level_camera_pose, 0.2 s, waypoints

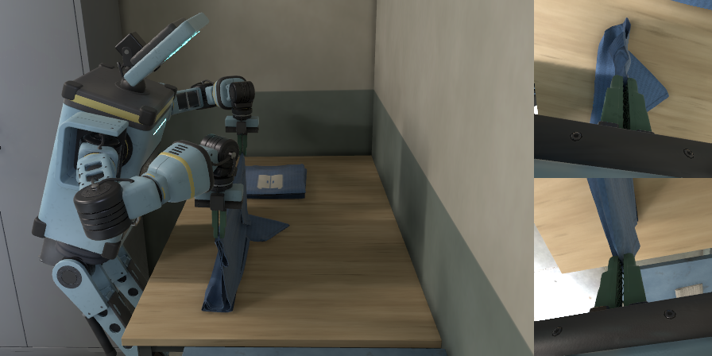R -134 607 1286, -6 100 1, 100 6 -5, 4. L -102 602 1924, -3 100 -1, 100 3 -5, 3. Base. Camera 831, -1 34 94, 100 3 0
R466652571494600501600506495004 L474651731497600499600503495003 B500500500

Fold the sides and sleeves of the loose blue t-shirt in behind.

R470655571493600501600507495000 L478654731495600499600505495001
